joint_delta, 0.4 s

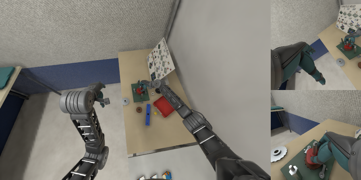R joints 33 20 -37 57 70 -43 -10, 623 -120 68, -15 45 -88, 95 33 0, 15, tips 15 24 124, 15 64 125, 6 44 74, -10 40 66. L joints 17 -7 -15 134 -13 -116 7, 451 140 380, 0 0 -100, -100 0 0, 96, tips 15 12 123, 21 -106 124, 4 -106 125, -13 -107 122. Torso joints 553. Base. Head -9 63. Camera 222 -9 847, 45 -7 -89, -15 -99 0

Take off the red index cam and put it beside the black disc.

R499511499529489490527485t501519495i503482494m500500495r500500496 B500500500 E500500
